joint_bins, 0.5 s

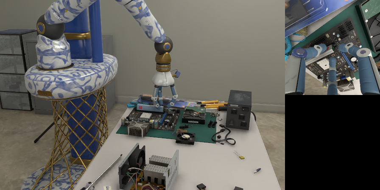R joints -72 53 27 100 -38 36 95, 46 474 43, 1 0 -100, 90 44 0, 33, tips 0 -25 147, 21 12 146, -21 12 147. Torso joints 469. Camera 1198 653 497, -92 -21 -33, -22 98 -1

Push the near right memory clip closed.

142 110 146 148 121 134 97 59 128 128 128 128 128 128 128 128 128 128
